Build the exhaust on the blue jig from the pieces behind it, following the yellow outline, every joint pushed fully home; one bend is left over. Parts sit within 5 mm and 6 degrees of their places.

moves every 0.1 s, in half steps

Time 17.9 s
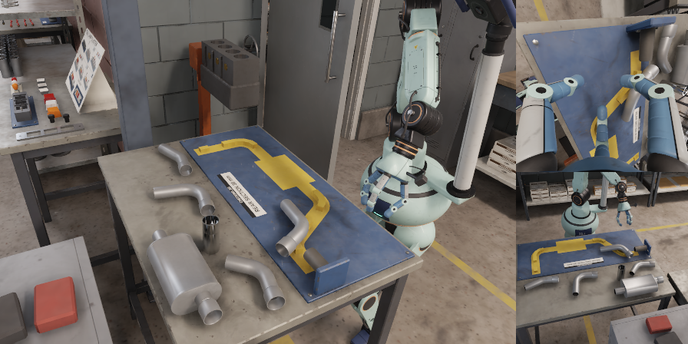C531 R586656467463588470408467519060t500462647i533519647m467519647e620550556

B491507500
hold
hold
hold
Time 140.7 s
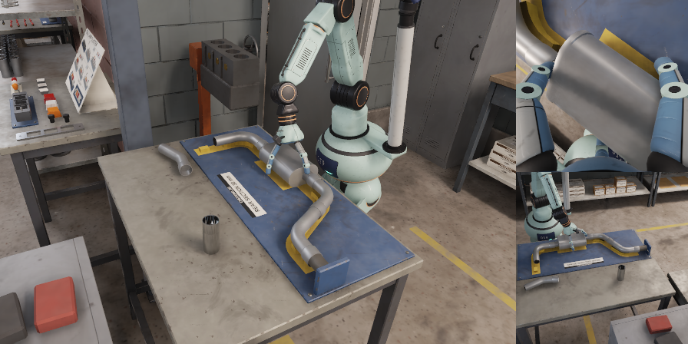C531 R540677548519593467452538579142t500424646i576542645m427541646e568557614

Rt500519504i469484508m529484507
Rt500532504i453474507m544475505
Rt500536502i452474504m545476503
Rt500536501i455481503m541482502
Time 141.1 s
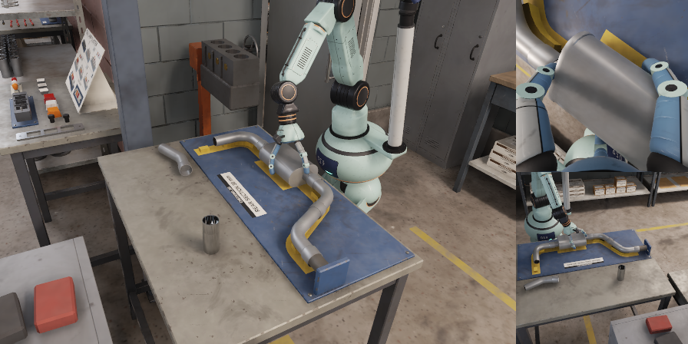C531 R540676547518593467452538579127t500428648i566531648m437531649e569557614

Rt500534501i457484503
Rt500532501
hold
Rt500506502
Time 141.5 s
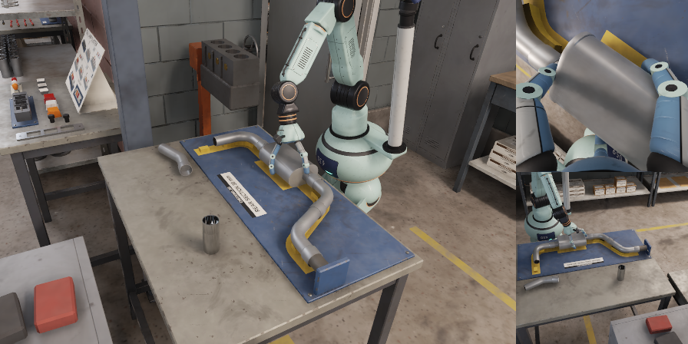C531 R540676547518593467452538579126t500429647i566531648m438531649e569556614

Rt500502502
Rt500509504i458485503
Rt500513505i458489503m538488502
Rt500513505i459490503
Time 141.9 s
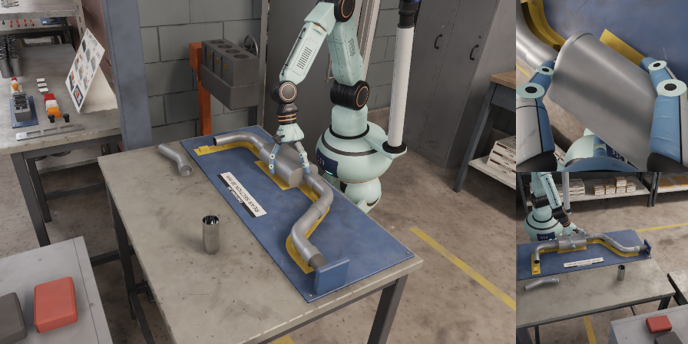C531 R539676548518593467452538579129t500422648i566528648m438528649e569557614

Rt500513505
hold
hold
hold
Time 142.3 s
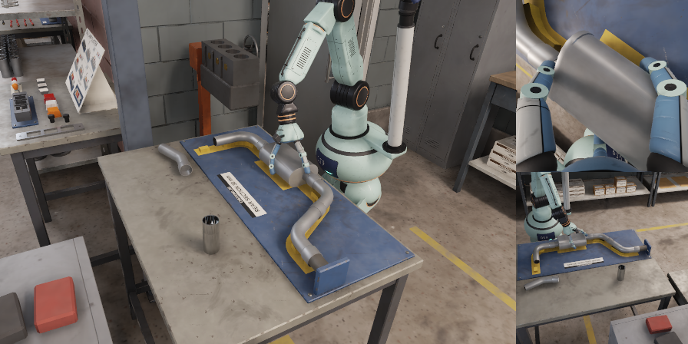C531 R539676548519592466452539579129t500422649i566528648m438528649e569557614

hold
R502504500
R500498500
R498498500502502498500
R494496501
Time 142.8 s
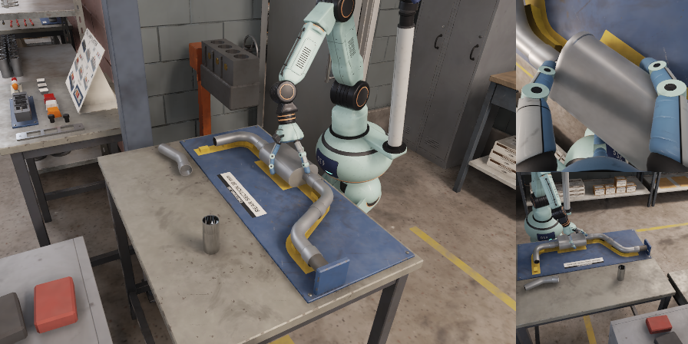C531 R539676548519592466453539579129t500422649i565528648m438528649e569557615

R492496503504504501500
R488498502504506501500
R488498502
R490498503502504500500
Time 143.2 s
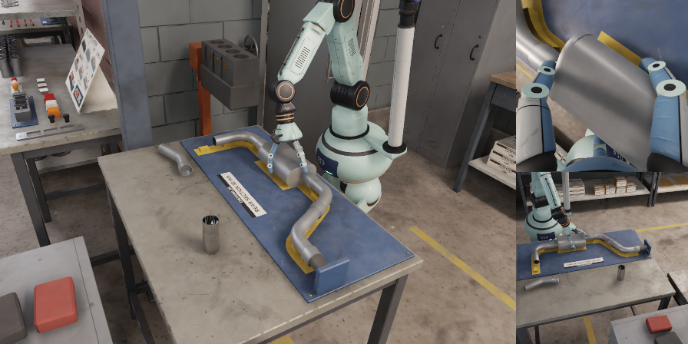C531 R538676548519592466454539580129t500422649i565528648m437528649e568557614

R492498501
hold
hold
R492496501504504501500
R490496503504506501500
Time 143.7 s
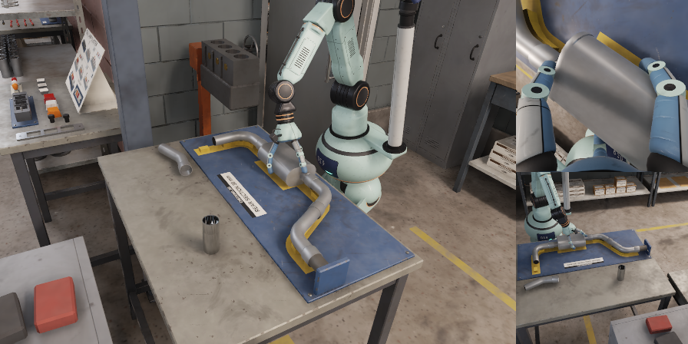C531 R538676548519592466455539580129t500422649i565528648m437528649e568557615

R488496502502506500500
R490496503502506500500
R492496501
hold
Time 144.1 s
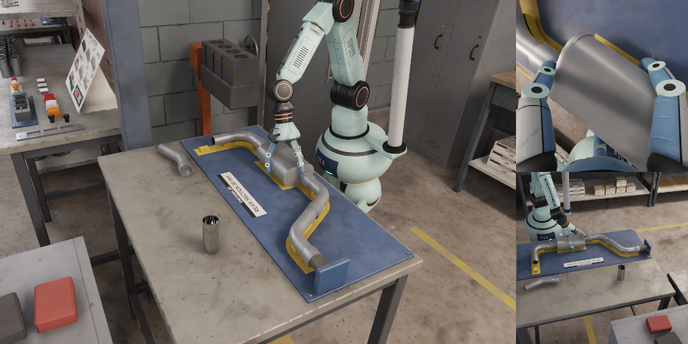C531 R536676548518592465457539581129t500422649i565528648m437528649e568557615

hold
R500496502t500501500i481493504m519493504
R501494504t500499500i500500501m500500501
R501480510i501501501m499501501
R496462516t500501501i500502501m500501501
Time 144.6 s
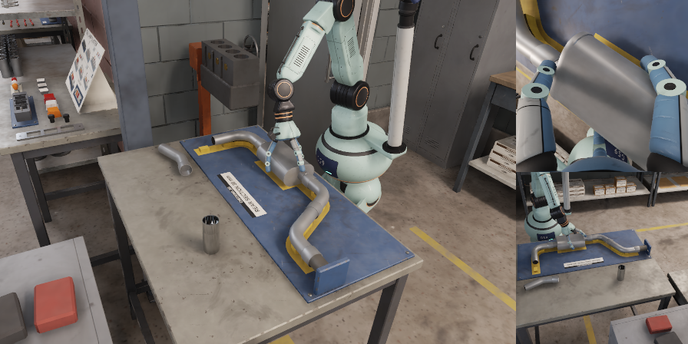C531 R536674549517592466457539582134t500421649i569528648m435529649e569556616

R491446521
R491436523
R491440519t500500499i501503500m497503499
R494452513t500498498i503507499m496507498
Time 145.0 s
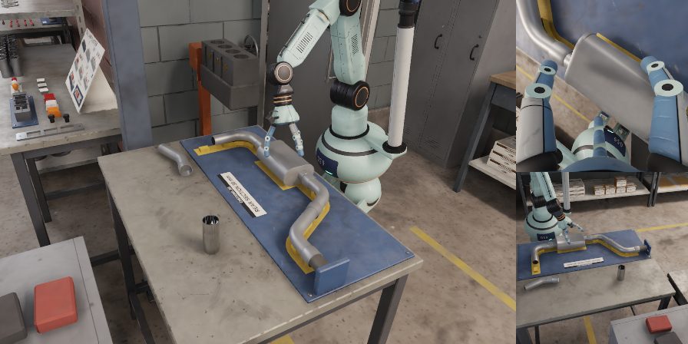C531 R534661554517592466458538582133t500422649i568530649m434530650e575553623

R495472507t500497498i503509498m496509498
Ri502508498m497508498
Rt500498499m498505498
Ri501503499m498503499
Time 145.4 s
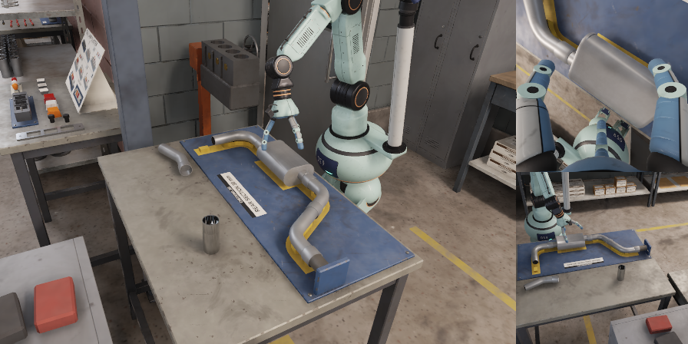C531 R534658555517592466458538582142t500419647i570539647m431539648e577552624

hold
hold
R486484482498500502500t500512500i490495500m510494500
R472470459495498505500
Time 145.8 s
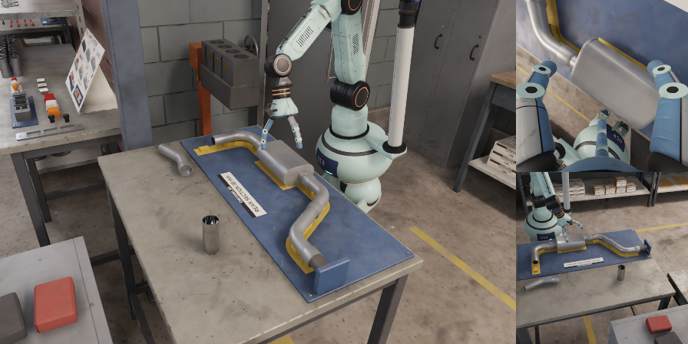C531 R532655552516592465457539582133t500426647i565537647m435537648e577552624

R458476441490494513500t500511499i491495499m509495499
R450490430485490518500t500507499i491495499m509495499
R451498432480488523500t500505500i490494500m510495500
R454504439476488527500t500505500i489494500m510494500
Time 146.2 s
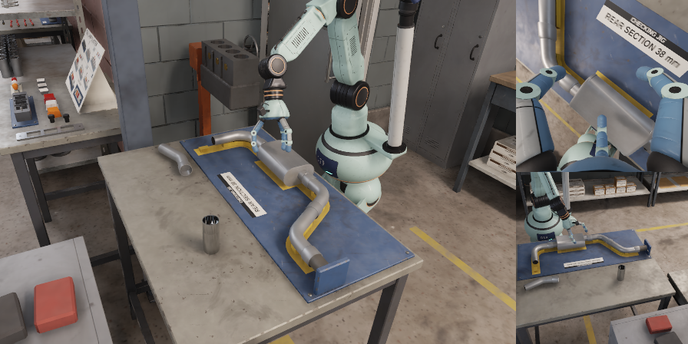C531 R521653537507589455445541573109t500435646i553531647m447531647e572554619

R457506445476486527500t500506500i489494500m510494500
R457508445476486527500t500507500i490494500m510494500
R458510443476486527500t500508500i490494500m510494500
R459512446476486527500t500509500i490494500m510494500
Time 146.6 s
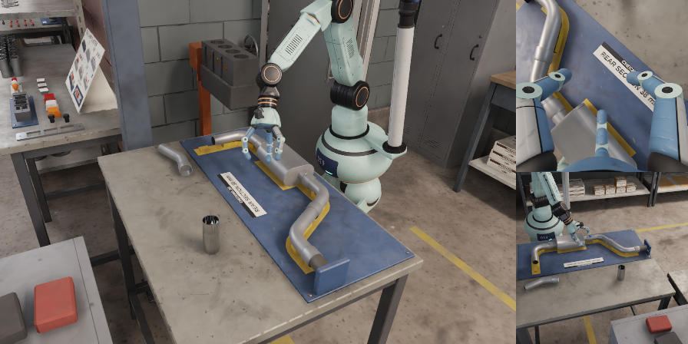C531 R512655525496580441430540559083t500444646i540523647m459523647e567557614

R459512446476488527500t500509500i496497500m504498500
R457514445474488526500t500509500i496498500m505498500
R457514445476486529500t500511500
R457512447476486529500t500506500i489494498m511494498
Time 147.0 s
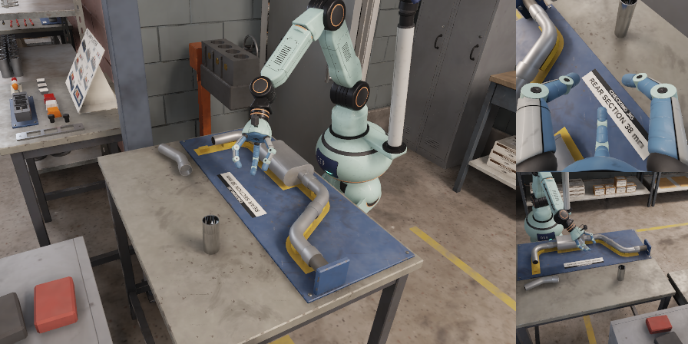C531 R503658512489567427417535545067t500457646i535520647m465521647e560562608

R457514447476488527500t500503500i499499500m501499500
R455514447476488527500t500508499i492495498m508495498
R455514447476488529500t500502500i504502501m496502501
R455514447476488529500
